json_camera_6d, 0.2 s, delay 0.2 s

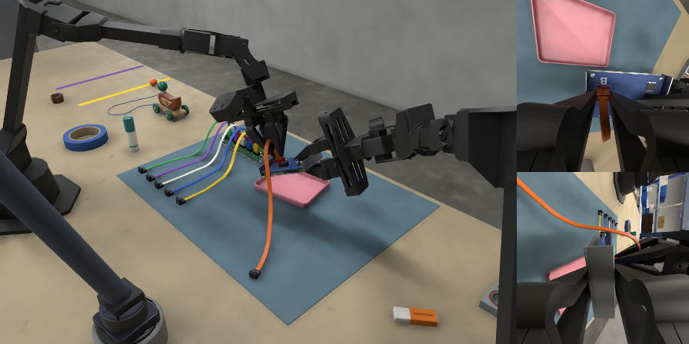R 81 -19 812, -72 14 68, -38 -90 -21, 17. L 34 -40 845, 34 90 26, 77 -10 -64, 14. Camera 1350, -3 -84 -53
{"right": {"position": [0.081, -0.019, 0.812], "rotation": [-0.586, 0.408, -0.700, -0.380, -0.902, -0.207], "gripper": 0.017}, "left": {"position": [0.034, -0.040, 0.845], "rotation": [0.549, -0.414, 0.726, 0.766, -0.100, -0.636], "gripper": 0.014}}

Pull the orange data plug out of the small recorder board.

{"right": {"position": [0.082, -0.017, 0.813], "rotation": [-0.585, 0.408, -0.701, -0.383, -0.901, -0.204], "gripper": 0.007}, "left": {"position": [0.034, -0.039, 0.844], "rotation": [0.538, -0.435, 0.722, 0.774, -0.084, -0.627], "gripper": 0.004}}
